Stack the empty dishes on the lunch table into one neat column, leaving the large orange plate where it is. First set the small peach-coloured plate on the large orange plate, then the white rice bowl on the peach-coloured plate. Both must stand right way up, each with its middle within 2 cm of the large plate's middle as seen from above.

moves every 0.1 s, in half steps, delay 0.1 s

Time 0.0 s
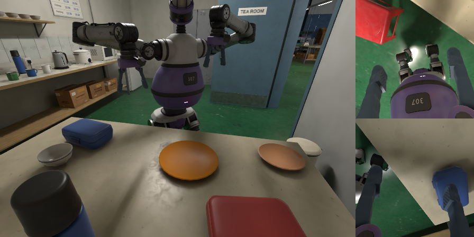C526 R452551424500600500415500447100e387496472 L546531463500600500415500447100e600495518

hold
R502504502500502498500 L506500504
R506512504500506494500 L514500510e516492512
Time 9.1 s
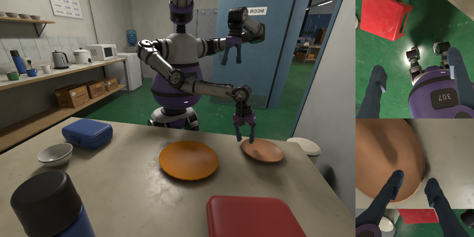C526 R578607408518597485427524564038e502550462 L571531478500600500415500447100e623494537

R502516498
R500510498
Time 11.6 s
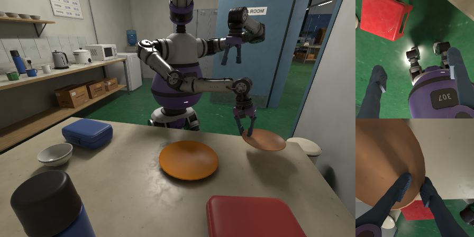C526 R577598408518597484427524564013e500550461 L571531478500600500415500447100e623494537

R468500495500506500500
R442500491502510502500
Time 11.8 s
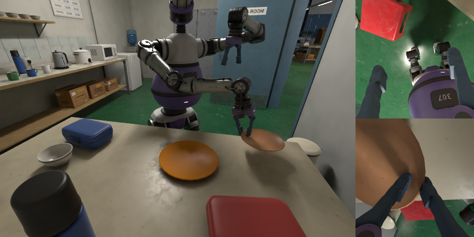C526 R575598408518597484428524565013e499551461 L571531478500600500415500447100e623494537

R420500488504514502500
R406500488504518502500e422544480
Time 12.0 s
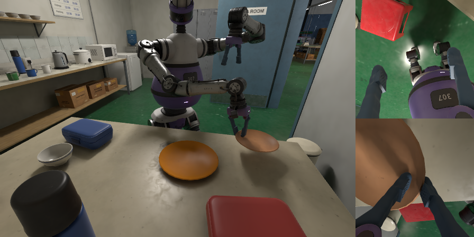C526 R568598407516597484431523568013e494555459 L571531478500600500415500447100e623494537

R398500486504518504500
R396500486504518504500
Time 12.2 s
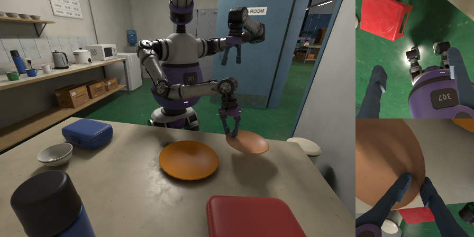C526 R557598406515598484436522573013e485561457 L571531478500600500415500447100e623494537

R396500486504518502500
R394500486504518504500
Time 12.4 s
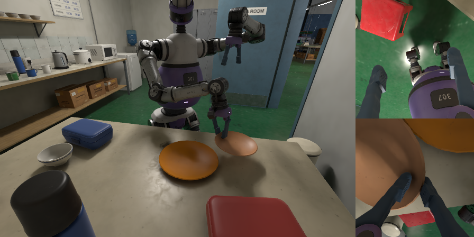C526 R545598404513598484440520578013e477565456 L571531478500600500415500447100e623494537

R394498484506518504500
R396498484506518504500
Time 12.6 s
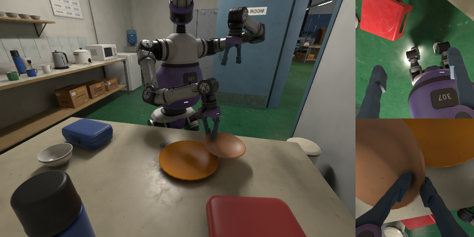C526 R534597403511598485446519582013e469568456 L571531478500600500415500447100e623494537

R396500486504518504500e428510498
R402500486504518502500e430508500
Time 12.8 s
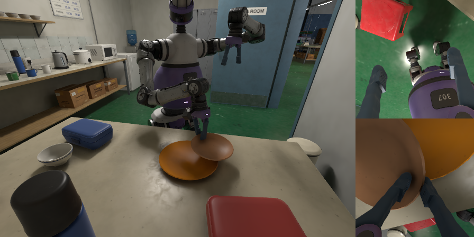C526 R522597401509599486451516586013e461570456 L571531478500600500415500447100e623494537

R412500486504516502500e440506503
R434500490502510502500
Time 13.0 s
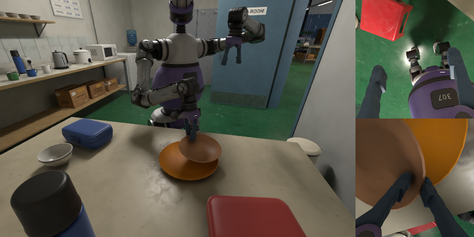C526 R512597399507599487457515589013e453571456 L571531478500600500415500447100e623494537

R458500495502506502500
R482500498502504502500
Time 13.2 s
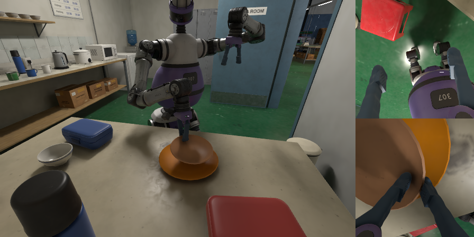C526 R505597399506599487460514590013e448571457 L571531478500600500415500447100e623495537

hold
R500498500
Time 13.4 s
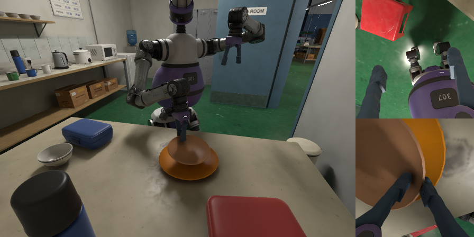C526 R504597398505599488461513591013e447571457 L571531478500600500415500447100e623494537

R500500500498500500500
hold
